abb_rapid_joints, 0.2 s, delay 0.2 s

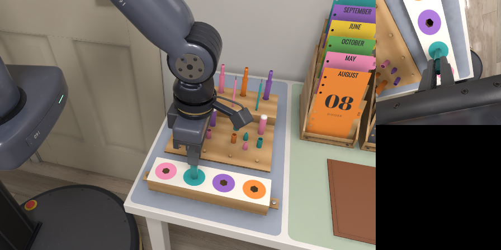R joints 7 46 91 0 43 2, 504 -56 96, -1 0 -100, -16 -99 0, 10. Torso joints 545. Base. Camera 535 -436 537, -8 72 -69, 100 10 -2
MoveAbsJ [7.2,46.3,91.1,-0.3,42.9,2.4], vmax, fine, tool0;
g_MoveTo 9.6;
Set_torso [545.1];
Set_base [0.0,0.0,0.0];

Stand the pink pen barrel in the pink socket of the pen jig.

MoveAbsJ [7.2,46.4,91.0,-0.3,42.9,2.4], vmax, fine, tool0;
g_MoveTo 19.0;
Set_base [-0.2,0.0,0.0];
